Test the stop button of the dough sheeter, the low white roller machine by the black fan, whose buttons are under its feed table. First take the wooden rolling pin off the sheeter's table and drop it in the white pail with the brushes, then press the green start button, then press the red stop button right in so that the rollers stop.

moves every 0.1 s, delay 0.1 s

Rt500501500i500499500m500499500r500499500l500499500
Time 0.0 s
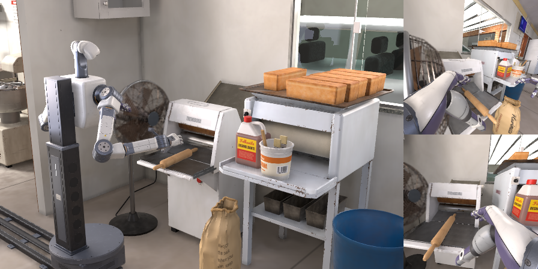C516 R455714923487568572572457554096t515488623i521606624m504606625r487607622l472604602e372695838 L374687999561560448421540454096t515512623i521394624m504394625r487393622l472396602e250702999

R503496509500502501500t500505501i500495501m500495500r500495500l500497502
R508489523500506501500i500494501
R513483536500510502500t500505501m500495500r500495500
R515479544500512502500t500505501i500497500m500499500l500497501
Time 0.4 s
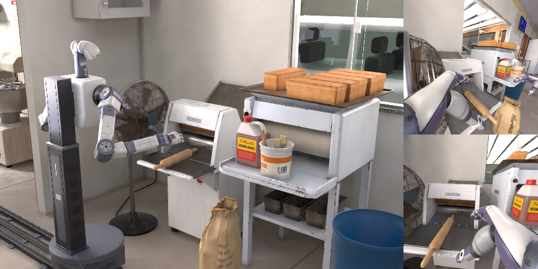C516 R458710931491568573577458549092t515493624i521599625m504601625r487601622l472602604e378694837 L374687999561560448421540454096t515512623i521394624m504394625r487393622l472396602e250702999

R515477547501512502500t500502500i500499500e537503507
R515476547501512502500m500498500e528526529
R516477547501512502500t500499500i500501500m500498500l501498501e520544551
R517476548501513503500
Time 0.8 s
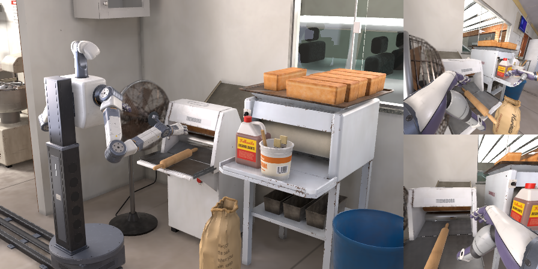C516 R465701949500567574585460536089t515495624i521599625m504599625r488600622l472599605e390701846 L374687999561560448421540454096t515512623i521394624m504394625r487393622l472396602e250703999

R517476550501514503500
R517476550500514503500
R516478551500515503500
R514481552500516503500l500501500
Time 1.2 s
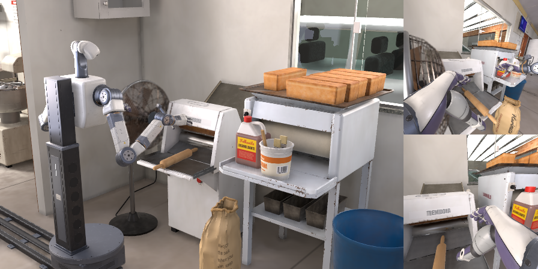C516 R472692969511567574592464518089t515495625i521599625m504599625r487600622l473597606e400716877 L374687999561560448421540454096t515512623i521394624m504394625r487393622l472396602e250702999

R510487552500518503500e506513583
R504496548500519503500l499502499e500506567
R497507542501520504500e495502549
R490519534501520504500e489502532
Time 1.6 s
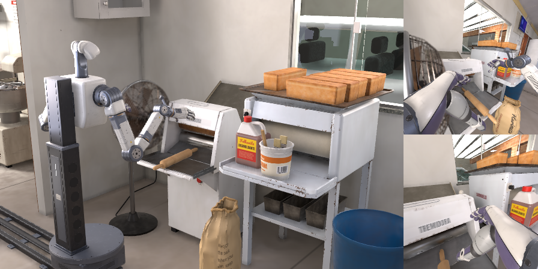C516 R475690989526567570595470494089t515495625i521599625m504599625r488600622l473597606e401719905 L374687999561560448421540454096t515512623i521394624m504394625r487393622l472396602e250702999

R484530525500520504500e485503519
R477539518500520503500e484504507
R473545511501519503500e488504497
R470549505501517503500e494503490
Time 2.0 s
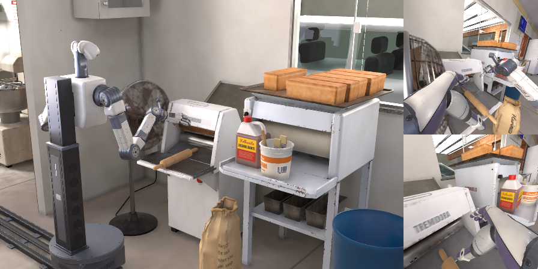C516 R467704997541568561591474468089t515495625i521599625m504599625r488600622l473597606e396721909 L374687999561560448421540454096t515512623i521394624m504394625r487393622l472396602e250702999

R470550501501516503500e500501490
R470551499500515504500e503499493
R471550500500515504500e506498499
R471550500501515504500e507498505
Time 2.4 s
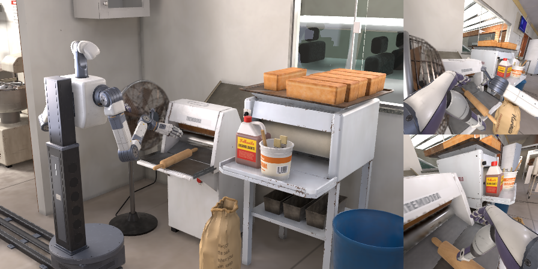C516 R456725997550569552583479449089t515495625i521599625m504599625r488600622l473597606e396721906 L374687999561560448421540454096t515512623i521394624m504394625r487393622l472396602e250702999

R473546500501514503500e504499510
R477539499500512503500e494501512
R483527500500509502500
R491515500
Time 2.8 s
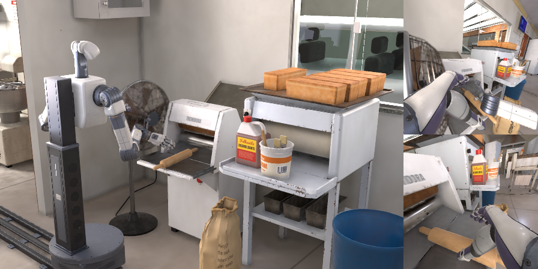C516 R446740996556571544574482435089t515495625i521599625m504599625r488600622l473597606e395721910 L374687999561560448421540454096t515512623i521394624m504394625r487393622l472396602e250703999

R497505500500501501500
hold
hold
R507509504t500503500i500496500m500496500r500497500l500498501
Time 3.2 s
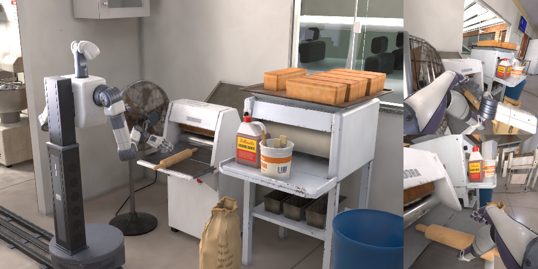C516 R446742996556571543573483434089t515495625i521599625m504599625r488600622l473597606e394721911 L374687999561560448421540454096t515512623i521394624m504394625r487393622l472396602e250703999

R514520508t500504500i500495500m500495500r500495500
R520529512499501501500t500504500i500495500m500495500
R521533512i500499500m500499500r500497500
R518533510t500513501i500493501m500496500
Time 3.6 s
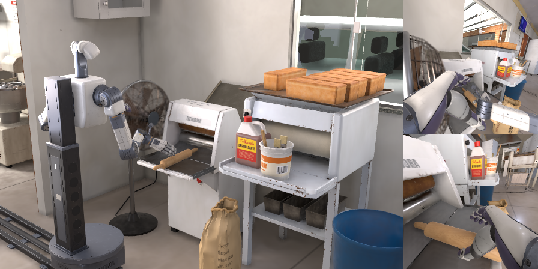C516 R453752999556572542573482434079t515499625i521594625m504594625r488595622l473595607e395720916 L374687999561560448421540454096t515512623i521394624m504394625r487393622l472396602e250703999

R514531506t500503500i500497500m500499500
R510527504t500510500i500494500m500496500e505496509
R507522502t500494499i500504499m500501500e505497507
R504513501
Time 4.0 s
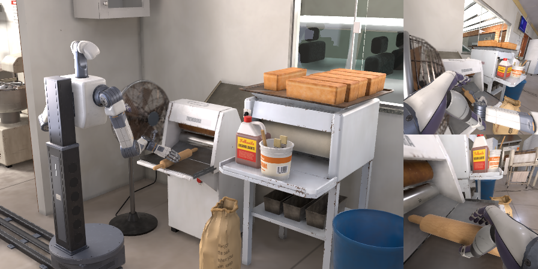C516 R457763999556572542573482434068t515507625i521589626m504591625r488594622l473595607e397719920 L374687999561560448421540454096t515512623i521394624m504394625r487393622l472396602e250702999

hold
hold
Rl499500500
hold
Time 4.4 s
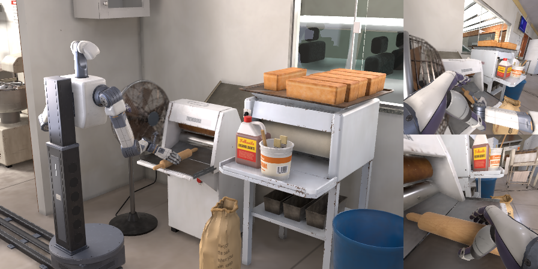C516 R458764999555572542573482434077t515501624i521593625m504593625r488594622l473595607e398718920 L374687999561560448421540454096t515512623i521394624m504394625r487393622l472396602e250702999

Rt500505500i500493500m500495500r500495500
hold
Rt500505500i500494500m500495500r500495500
Rt500505500i500494500m500495500r500495500l500501500
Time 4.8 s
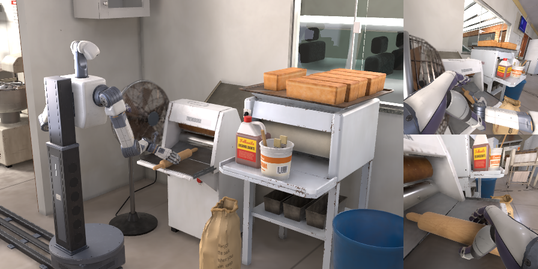C516 R458764999555572542573482434067t515505624i521587625m504588625r488589622l473594607e398719920 L374687999561560448421540454096t515512623i521394624m504394625r487393622l472396602e250702999

Rt500505500i500494500m500495500r500495500
Rt500505500i500494500m500495500r500495500
R500501501t500504500i500495500m500495500r500495500l499501500
Rt500504500i500495500m500495500r500495500l499502499
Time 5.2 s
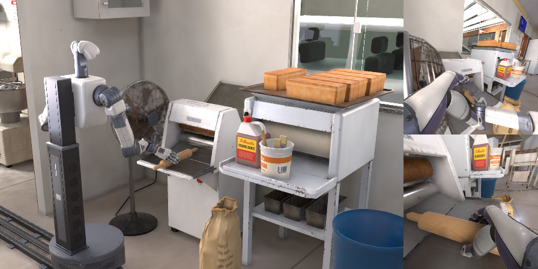C516 R458764999555572542573482434055t515511624i521580625m504582625r488583622l473596607e398718920 L374687999561560448421540454096t515512623i521394624m504394625r487393622l472396602e250702999

Rt500504500i500500501m500495500r500495500
Rt500499500i500501500m500495500r500495500
Rm500495500r500495500
Rt500507499i500496499m500498499r500495500l500499501
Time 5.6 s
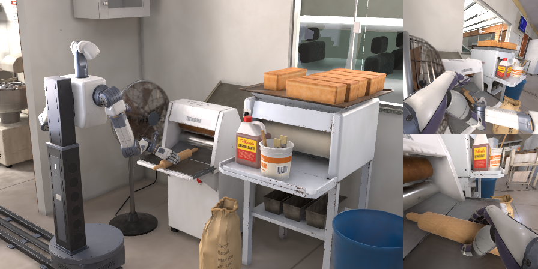C516 R458764999555572542573482434053t515510624i521580625m504577626r488577622l473595607e398718920 L374687999561560448421540454096t515512623i521394624m504394625r487393622l472396602e250702999

Rt501523497i500488499m500495499l500498501
Rt502536492i500481497m500491497
R498494498t503538490i499480496m500489497
R494481493500500499500t503539489i499478495m500487496r500494499l499498501
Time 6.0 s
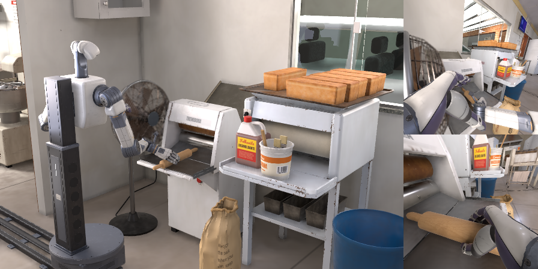C516 R457764999555572542573483434048t515514624i521579625m504577625r488574622l473594607e397719920 L374687999561560448421540454096t515512623i521394624m504394625r487393622l472396602e250703999

R489466486499499497500m501487497l500497501
R482453479496498496500
R479449474494498495500r500495499e500504471
R480448473493497494500l500496501e503502473
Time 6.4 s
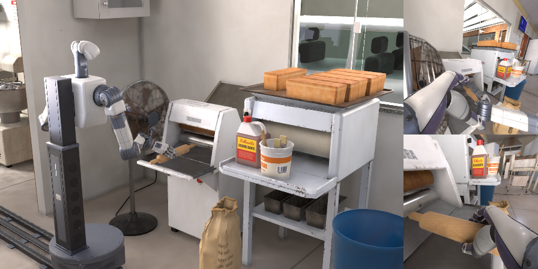C516 R451749995557572539574477437048t515514625i520578625m504576625r487573622l473591608e396720910 L374687999561560448421540454096t515512623i521394624m504394625r487393622l472396602e250703999

R487449472491496493500e509499475
R496448471488495493500e512497477
R507448471486495494500e509497479
R517450472484494494500e505498481
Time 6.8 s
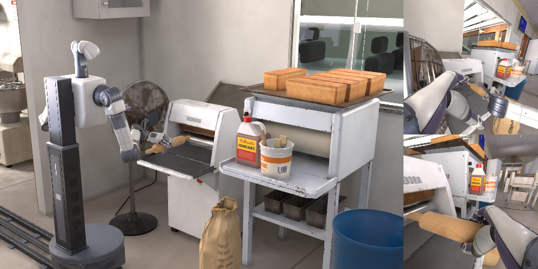C516 R449729983560574532575462447048t515514625i520578625m504576625r487572622l473588609e399720900 L374687999561560448421540454096t515512623i521394624m504394625r487393622l472396602e250702999

R525453472482494494500e508497482
R529454472481493493500
R531455473481493494500
R531455473482493494500
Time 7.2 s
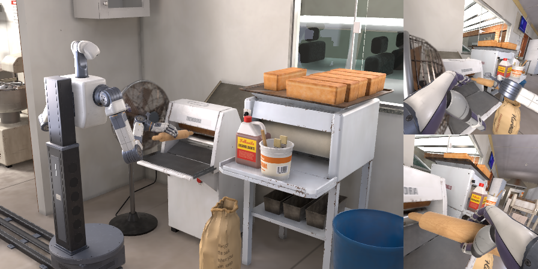C516 R459711971563576518576445466048t515514625i521578625m504576625r487572622l473588609e406717893 L374687999561560448421540454096t515512623i521394624m504394625r487393622l472396602e250702999

R530455473482493495500e538480480
R529455473482493495500e539476478
R530456473482494495500r501495499l499501500e538473477
R530456473482494496500e536470477
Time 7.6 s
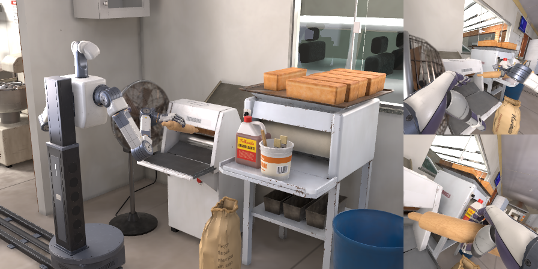C516 R472694960566575505575435489048t515514625i521578625m504576625r487572622l473588609e421708884 L374687999561560448421540454096t515512623i521394624m504394625r487393622l472396602e250702999

R530456473482493497500e534467475
R530455473483493498500e531464474
R530455473483493499500e529461473
R530455473483493500500e527457473
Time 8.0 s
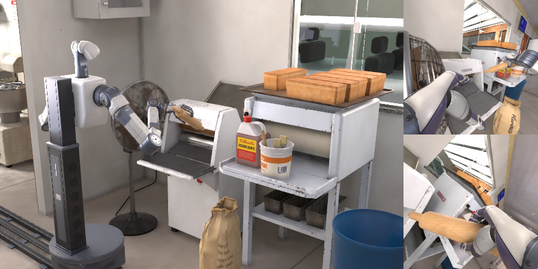C516 R484676948568573493573433513048t516513625i521578625m504576625r488572622l472589609e434694873 L374687999561560448421540454096t515512623i521394624m504394625r487393622l472396602e250702999

R530456473483494501500t501540488i500479496m500489497l501501500
R530455472483494502500
R530455472483494503500
R529455473483493503500r500496499l500501500
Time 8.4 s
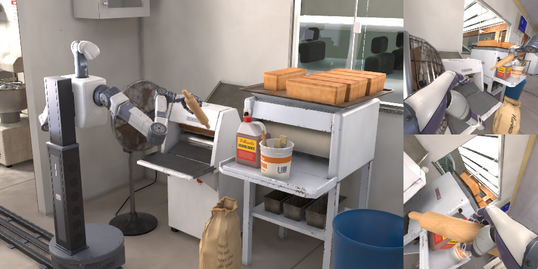C516 R496659937566573481574442536048t516513625i521578625m504576625r488572622l473591609e442676863 L374687999561560448421540454096t515512623i521394624m504394625r487393622l472396602e250703999

R530455473483494504500
R530455473483494505500e509452483
R530455474483494505500
R530454474483494506500
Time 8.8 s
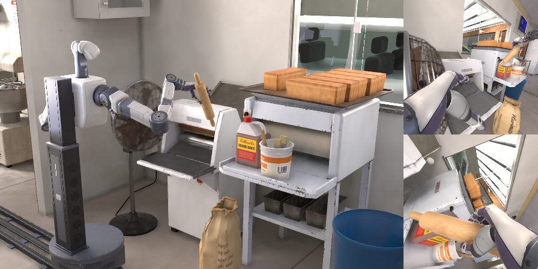C516 R508642925563571469573459554048t516513625i521578625m504576625r488571622l473591609e445657856 L374687999561560448421540454096t515512623i521394624m504394625r487393622l472396602e250703999

R528458474484495506500e505458495
R526461475486496505500e507477505
R523466479487496505500
R525465479486496505500t499539488l500502499
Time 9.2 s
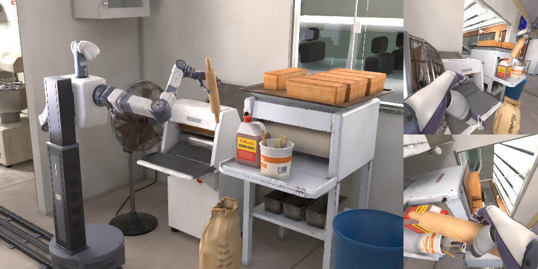C516 R519627915559570459572478565048t517514625i521578625m504576625r488571622l473591609e448646858 L374687999561560448421540454096t515512623i521394624m504394625r487393622l472396602e250703999

R527461477485495506500
R525462478486495505500
R519467482488496504500
R511479489492498502500
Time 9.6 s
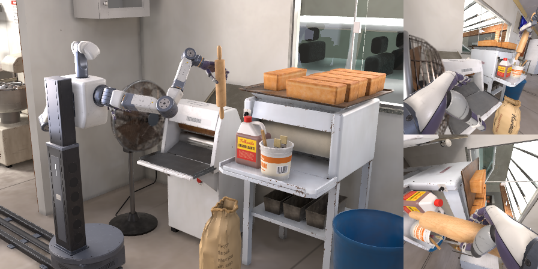C516 R529613906556566450569497572048t517514625i521578625m504576625r488571622l473591609e455643871 L374687999561560448421540454096t515512623i521394624m504394625r487393622l472396602e250703999

R504489496496499500500
hold
hold
hold
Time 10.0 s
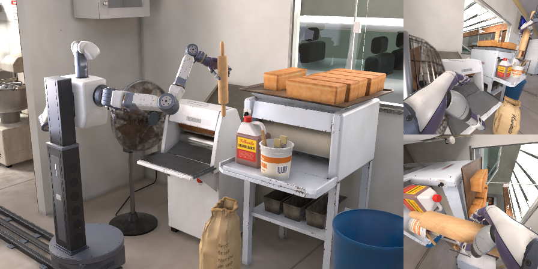C516 R530611905556564448568500573048t517514625i521578625m504576625r488571622l473591609e456642873 L374687999561560448421540454096t515512623i521394624m504394625r487393622l472396602e250703999

R498498500500500500500
hold
Rt498539489m501490498l500503499 B500495502
B500484507
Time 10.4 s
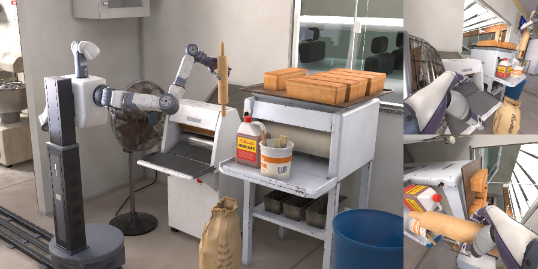C516 R530611905556564448568500573048t516514625i521578625m504576625r488571622l473591608e457642873 L374687999561560448421540454096t515512623i521394624m504394625r487393622l472396602e251703999

B500471514
Rt498539488l500503499 B499458520
B499448524
B498440527
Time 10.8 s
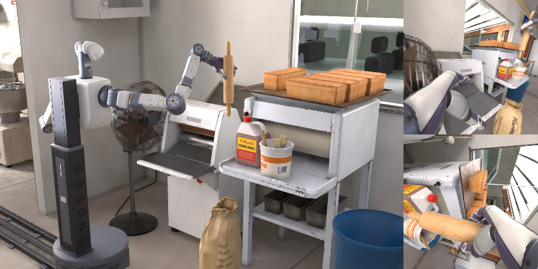C516 R543611905559564451564500577048t516514625i522578625m504576626r488572622l473595607e471642870 L382687999563560451423540450096t515512623i521394624m504394625r487393622l472396602e258703999

Rr500496500l500502499 B496436529
B495435530
B494436530
B493441528
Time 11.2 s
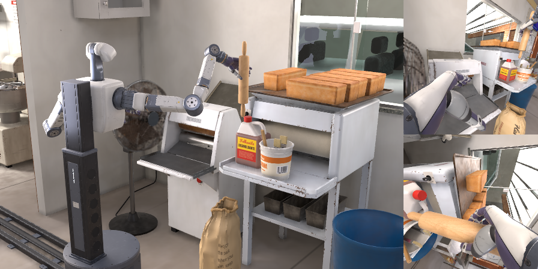C516 R564611905563564456558500582048t515514624i522578625m504576626r487572622l473596607e495642864 L395687984567560457428540443096t515512623i521394624m504394625r487393622l472396602e271703974

Rr501497499 B493449525
B493458521
B494470515
Rr500495499 B496483508
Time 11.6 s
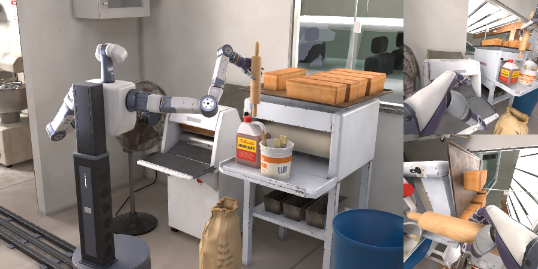C516 R577611905565565460552500585048t515514624i522578625m504576626r488572622l473596607e511642860 L404687974570560461432540439096t515512623i521394624m504394625r487393622l472396602e281703956

hold
hold
hold
hold
